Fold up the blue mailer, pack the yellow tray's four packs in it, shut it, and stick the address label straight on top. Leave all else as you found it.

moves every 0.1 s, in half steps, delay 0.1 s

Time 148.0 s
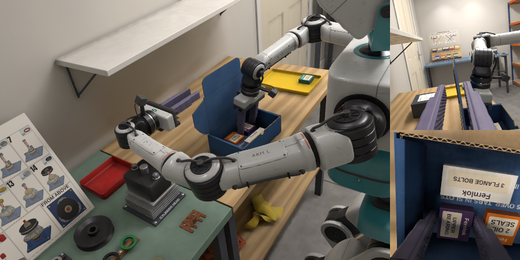C533 R522686521487598512431500427059e593608554 L481624493569500573573499431030e489623391

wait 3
R500478500
R500454500
R500432500
R504420502
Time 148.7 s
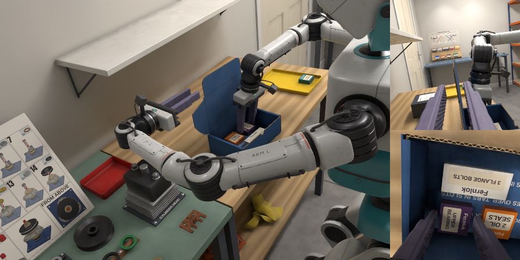C533 R522679521487598512431500427059e593604554 L481624493569500573573499431030e489623391

R519418515500506500500
R538428530500512500504
R563456553500520500500
R586484574500528498507e586490542
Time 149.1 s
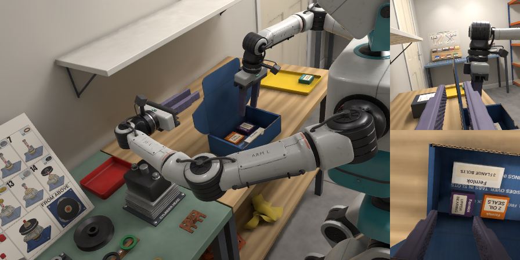C533 R528662525487598513427499432059e603597559 L481624493569500573573499431030e489623391

R594500583500534498500e600496541
R594502585500536498508e604502535
R590502588500538498500
R587504590500542498500
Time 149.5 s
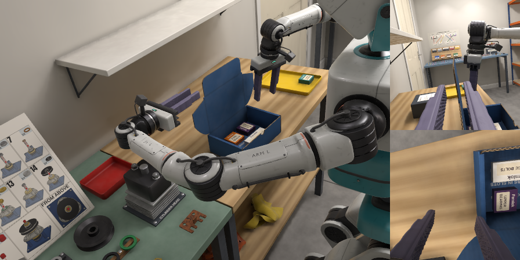C533 R552661546491598516410499457067e626598567 L481623493569500573573499431030e489622391

R585508592500546498500
R583510594500550498500
R581512596500552500500
R579512598500552500500
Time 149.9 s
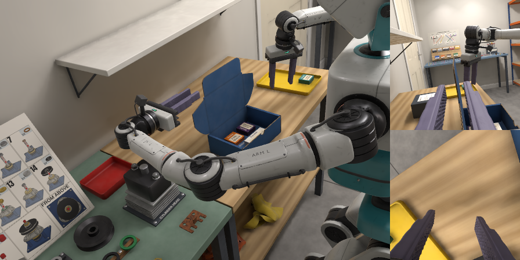C533 R568663564497599517401499488067e646602567 L481624493569500573573499431030e489622391

R579512598500552498500
R577510596502552498500
R577510596502552498500e544506490
R577512594500552500500e536504490
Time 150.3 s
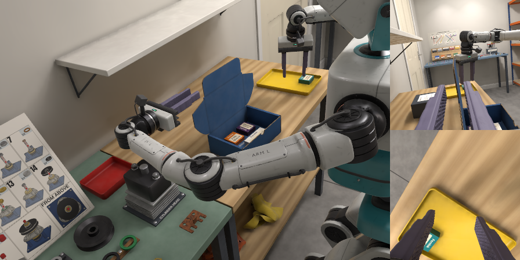C533 R586666585504599516404499528067e659604565 L481624493569500573573499431030e489622391

R568518587502546500500e530502491
R558524571502538500500e518506495
R534532544502524500500
R515538519502510498500
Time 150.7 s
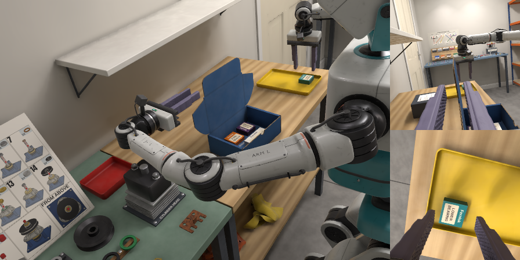C533 R600670603509599513418500558067e663606564 L481624493569500573573499431030e489622391

R504526506
R500508500500500500500
hold
hold
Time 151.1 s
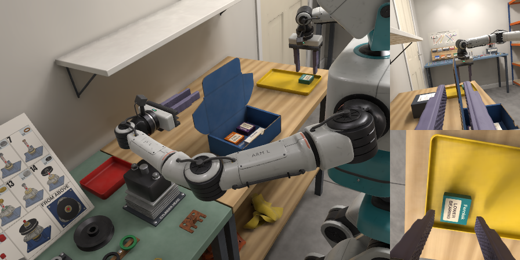C533 R602675604510599513420500560067e663606564 L481624493569500573573499431030e489622391

hold
hold
R498518498
R498538498500502500500
R498544498
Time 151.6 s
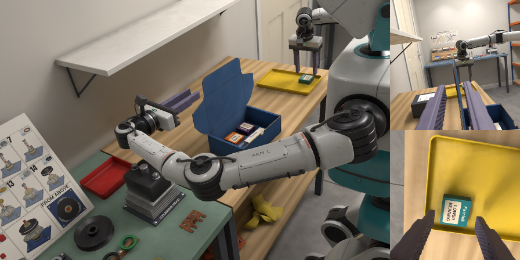C533 R601679604510599513420500560067e663607564 L481624493569500573573499431030e489622391

R500538500
R500530500
R500520500
hold
